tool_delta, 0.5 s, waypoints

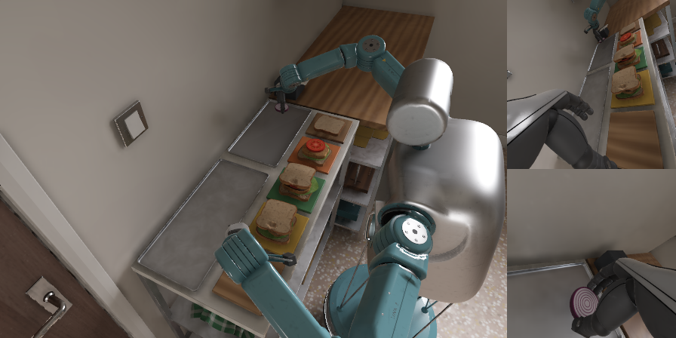R 85 802 1158, -1 100 0, -7 0 100, 52, tips 14 14 125, 21 81 126, 4 81 125. L -50 671 378, 0 100 0, 24 0 -97, 84, tips 15 3 124, 21 -96 125, 4 -96 125. Base. Camera 864, -3 71 70, 100 4 0

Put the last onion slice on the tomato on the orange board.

R457386483500499510485t500505500i500497500m500499500 L500500500500500500499t500500500i500500500m500500500
